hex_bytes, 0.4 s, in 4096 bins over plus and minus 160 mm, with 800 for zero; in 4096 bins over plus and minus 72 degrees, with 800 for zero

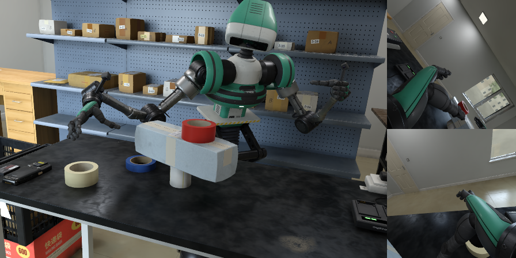R -274 320 1001, 64 61 -47, -52 -10 -85, 96, tips 15 -36 107, 21 129 107, 4 130 108, -13 131 105, -31 125 83. L 495 155 1224, -93 -13 -35, -37 8 93, 96, tips 15 12 123, 21 -106 124, 4 -106 125, -13 -107 122, -28 -104 102. Camera 1244, 2 28 96, 100 -5 0

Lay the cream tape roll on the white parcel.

3D888E6F97E37FE81A000800800800800800800800800800800800800800800800800800800800800800000800800800800800800800800800800800800800800800
